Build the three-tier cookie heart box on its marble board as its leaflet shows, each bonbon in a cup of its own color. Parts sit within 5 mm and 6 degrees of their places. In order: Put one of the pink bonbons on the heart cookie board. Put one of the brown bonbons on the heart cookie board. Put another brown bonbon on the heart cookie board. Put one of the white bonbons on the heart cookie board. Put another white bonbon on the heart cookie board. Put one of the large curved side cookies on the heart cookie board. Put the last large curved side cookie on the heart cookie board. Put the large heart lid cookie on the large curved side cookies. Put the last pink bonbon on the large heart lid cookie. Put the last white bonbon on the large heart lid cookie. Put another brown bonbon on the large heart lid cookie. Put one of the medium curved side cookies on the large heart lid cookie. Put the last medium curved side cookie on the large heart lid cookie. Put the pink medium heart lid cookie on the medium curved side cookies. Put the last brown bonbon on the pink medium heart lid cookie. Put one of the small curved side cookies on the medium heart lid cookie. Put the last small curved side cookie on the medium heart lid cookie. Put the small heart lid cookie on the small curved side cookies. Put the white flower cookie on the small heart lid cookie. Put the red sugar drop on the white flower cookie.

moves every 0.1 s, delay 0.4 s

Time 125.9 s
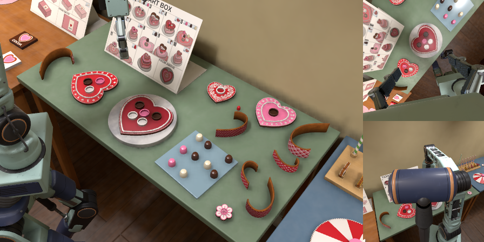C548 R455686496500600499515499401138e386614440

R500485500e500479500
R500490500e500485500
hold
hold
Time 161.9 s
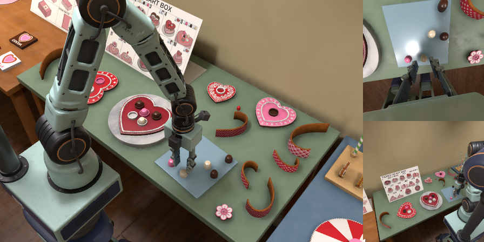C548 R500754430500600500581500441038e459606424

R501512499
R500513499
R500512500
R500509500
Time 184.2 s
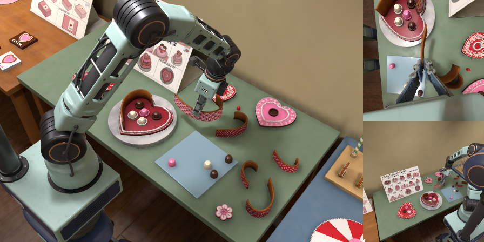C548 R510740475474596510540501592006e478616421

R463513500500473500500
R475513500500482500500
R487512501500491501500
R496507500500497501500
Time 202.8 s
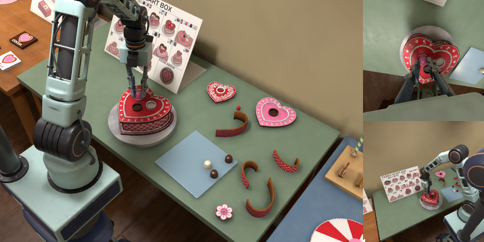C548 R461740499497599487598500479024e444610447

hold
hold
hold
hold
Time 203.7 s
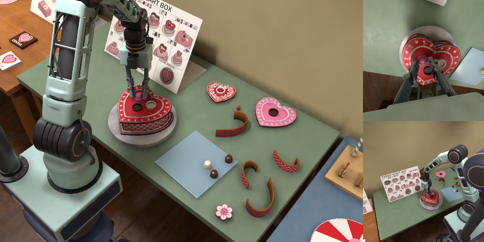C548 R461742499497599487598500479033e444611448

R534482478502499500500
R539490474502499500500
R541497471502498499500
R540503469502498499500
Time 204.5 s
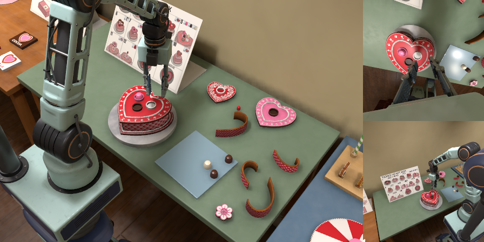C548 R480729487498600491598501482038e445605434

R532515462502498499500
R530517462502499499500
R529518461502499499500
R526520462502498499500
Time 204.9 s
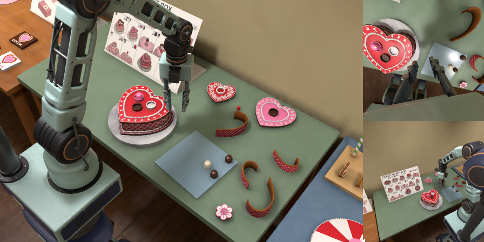C548 R497732472498600494599501484038e450604429

R524523462
R520525466501499500500
R516525474
R510520484501499499500
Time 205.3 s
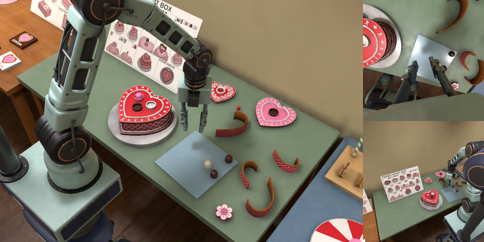C548 R508739457499600497599501486038e458606425

R504514493
R500507498
hold
hold
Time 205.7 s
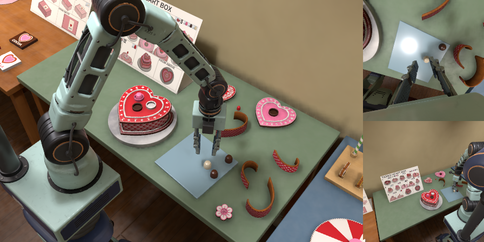C548 R519750440498600500599502488038e469610422

hold
R500504499
R499509498499500500500
R499512499
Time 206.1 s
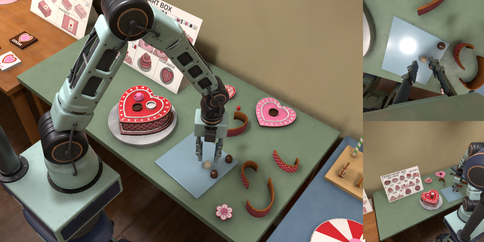C548 R520754439499600501599501489038e472612422

R500512500
R500511500
R500509500
R500505500
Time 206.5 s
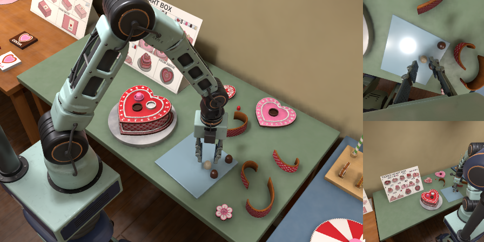C548 R520756438499600500599501489038e473613423

hold
R500501500
R500501500500500500486
R500500500
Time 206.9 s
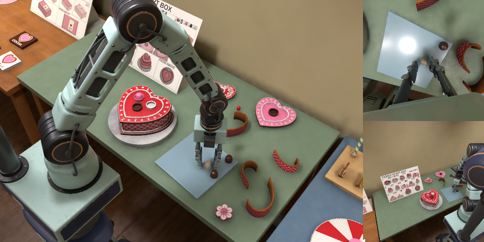C548 R520761438499600500599501489038e476615424

hold
hold
hold
hold
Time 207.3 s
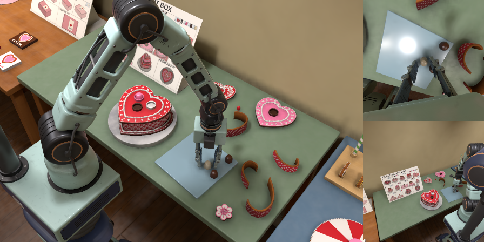C548 R519762438499600500599501489038e477616424

R499495501
R498488503
R493481512500501500500
R488477523
R483476532500501500500
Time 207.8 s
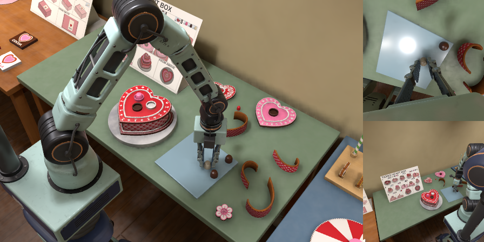C548 R520761438499600500599501489025e477616424

R479477538500502500500
R475480540500502500500
R472482539500502500500
R470484538
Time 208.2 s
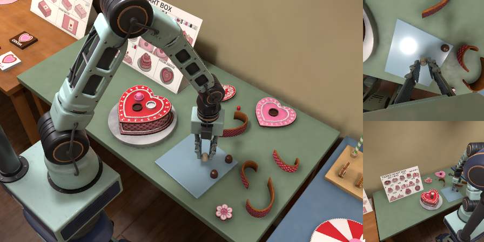C548 R517754443499600500599501488025e470612425

R468485537500502501500
R466487535500502501500
R465488535501502500500
R463490533501502501500
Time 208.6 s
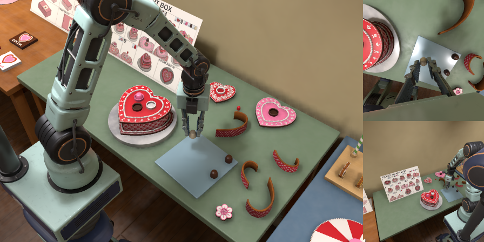C548 R506745460500600499599500485025e458607429

R462492531500502501500
R464496527e484499508
R467499522501501500500
R477503515
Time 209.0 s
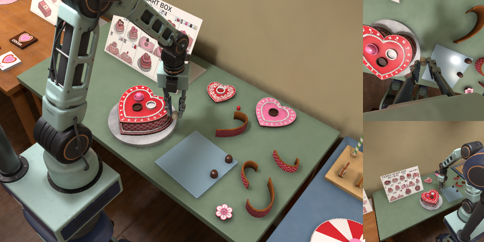C548 R492739476500600499598500482025e450605431

R488505507500501501500
R495504503
hold
hold
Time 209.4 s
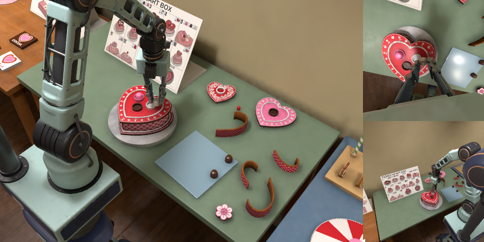C548 R476737488500600500598500480025e443604434

hold
hold
R500501500
R500503499
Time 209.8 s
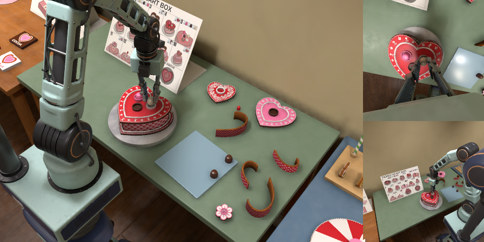C548 R473738490500600499598500479025e443605436

R499504499
R499504499
R500505500
R500505500
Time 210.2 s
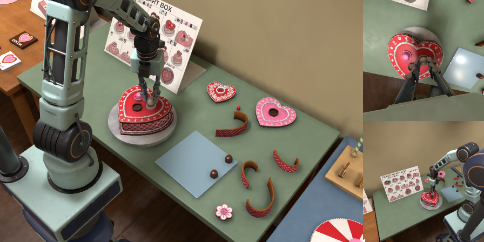C548 R473738490499600500598500479025e443605436

R500505500
R500505500
R500505500
R500503500
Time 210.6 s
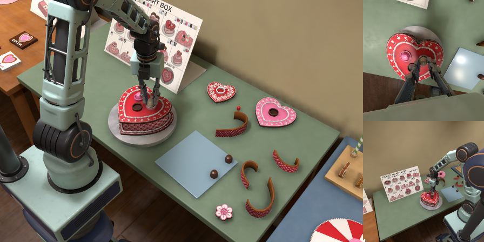C548 R472740489499600500598500479025e443605437

R500501500500500500508
hold
hold
hold
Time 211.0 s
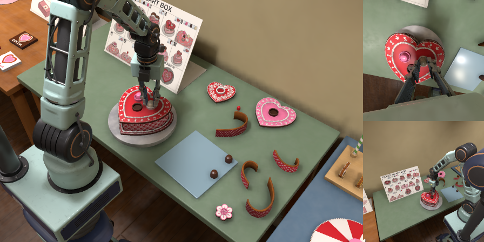C548 R472742489499600500598500479025e444606438

hold
hold
R500494500
R501487499
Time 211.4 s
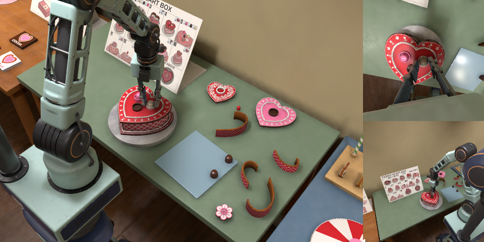C548 R472743489499600500598500479033e444606439

R506480496500501499500
R513478491500502500505
R524483485500504500500
R534492478500506500500
R539502474500508500500
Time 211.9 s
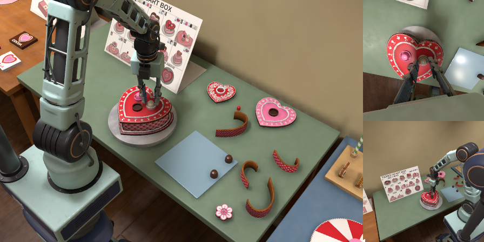C548 R473739489500600500598500479033e443605437

R542509472500508500500
R543514472500508500500
R542516472500508500500
R541517472500508500500
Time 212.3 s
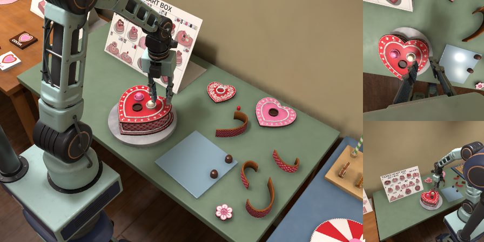C548 R484733481500600500596500472038e443603431

R541518472500507499500
R541519472499507499500
R540519472499508499500
R540519473500508499500
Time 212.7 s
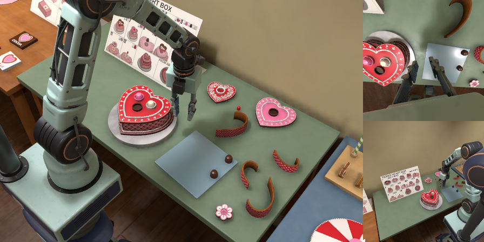C548 R500738471499600500592501462038e452606431

R539518472500507499500
R536515473500507499500
R532512476500506499500
R523507483500504500500
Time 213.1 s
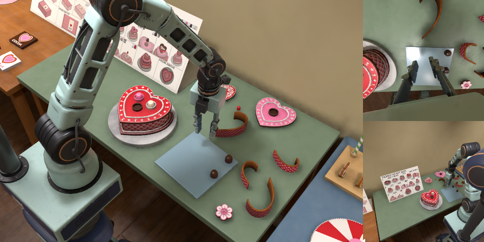C548 R518746458499600500587501452038e465611433

R514503490500503500500
R506501495
R502500499
hold
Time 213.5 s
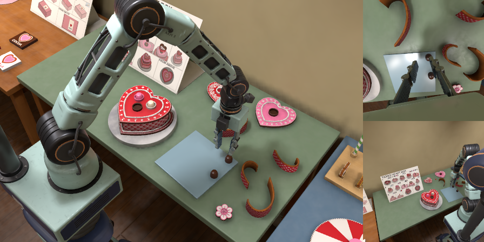C548 R535754446499600500582501442038e477618431

hold
R500504499
R500509499
R499513500
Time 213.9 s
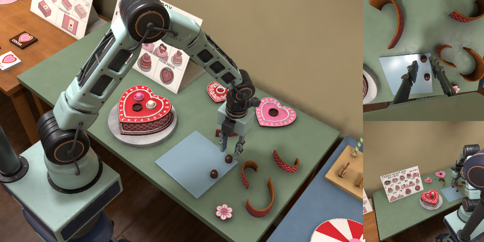C548 R538754444499600500580501440038e479620430

R499513500
R500511499
R500508499
R500505500
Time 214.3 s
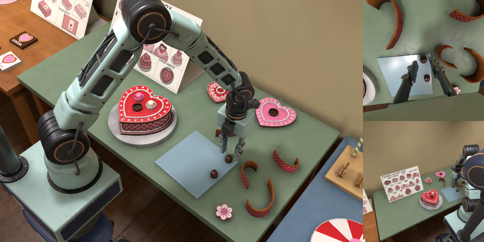C548 R538756444499600500580501441038e480621430

R500503501
hold
R500500500
R500500500500500499486
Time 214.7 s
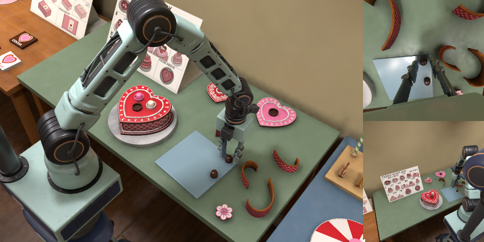C548 R538761444499600500580501441038e483623431

hold
hold
hold
hold
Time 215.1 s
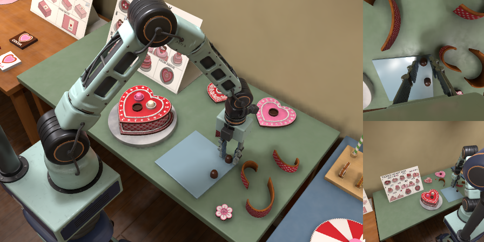C548 R538762444499600500580501441038e483623431

hold
R499493500
R496485502
R487477508
R477471514500501500500
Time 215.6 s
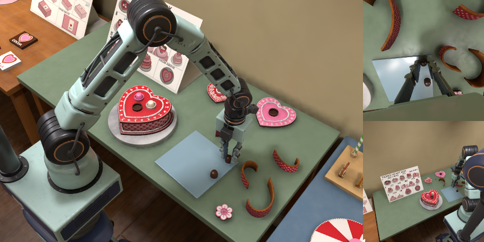C548 R538762444500600500580500441024e483623431

R467470520
R460473523499502501500
R457477526
R455480527500501500500
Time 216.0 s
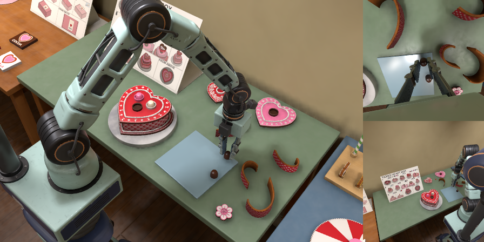C548 R535756445500600500580500440024e478619431

R455483526500502500500
R454485526
R453487527500501501500
R453488527501502501500
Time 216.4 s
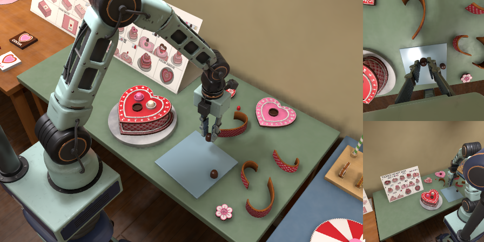C548 R519744455500600499579500439024e463610431

R453490526
R452493527500501501500
R451496527500502501500
R452498526
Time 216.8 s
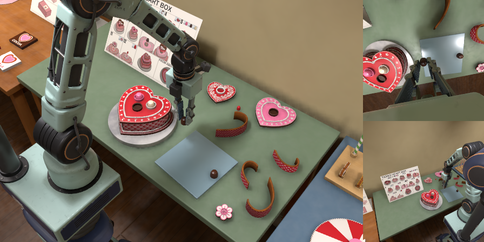C548 R501737465501600499578499437024e448604429

R456503523500502500500
R461509521
R475513514
R488512507
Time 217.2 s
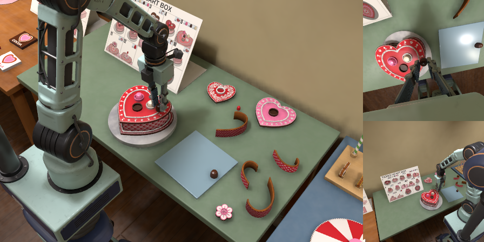C548 R478733479501600500576499435024e439602428

R497507501
R500502500
hold
hold
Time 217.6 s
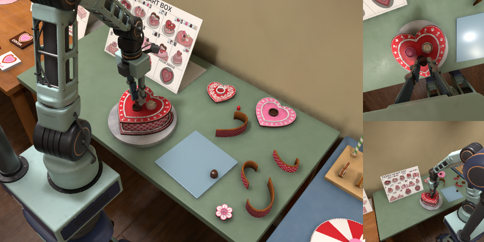C548 R462737487502600499575498434024e436602432

hold
R500500500
R500502500
R500504500
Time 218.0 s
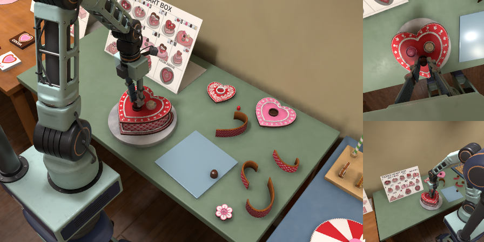C548 R461738488501600500575499433024e436603433

R500505500
R500504499
R500504499
R500504500
R500505500
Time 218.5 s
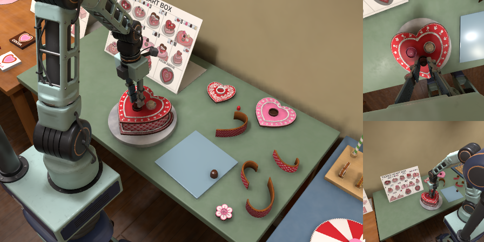C548 R461739488501600500575499434024e437603434

R500504500
R500503500
R500502500500500500509
hold
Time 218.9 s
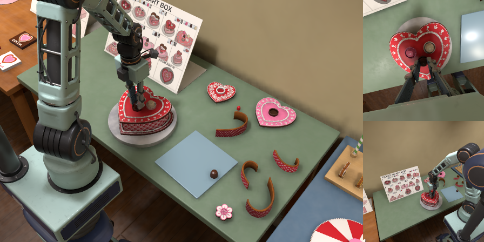C548 R461741488501600500575499434024e437604435

hold
hold
hold
hold
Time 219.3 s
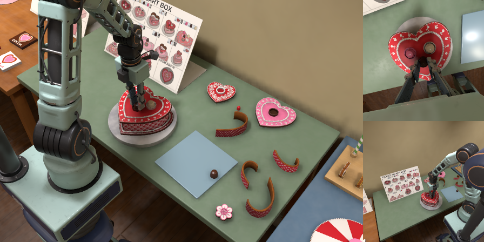C548 R461743487501600500575499434025e437604436

R500494500
R500486500500501500500
R505477497500504500500
R512472493500507501500
R524474486500514501500
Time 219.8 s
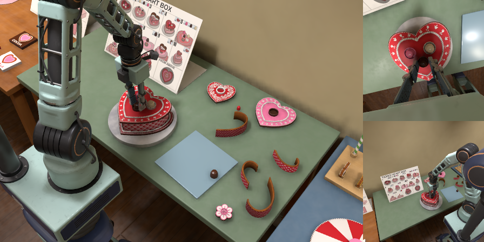C548 R461742487501600500575499434033e437604436

R534481479500521500485
R541489475500526500500
R543496473500528500500
R544502472500528500500
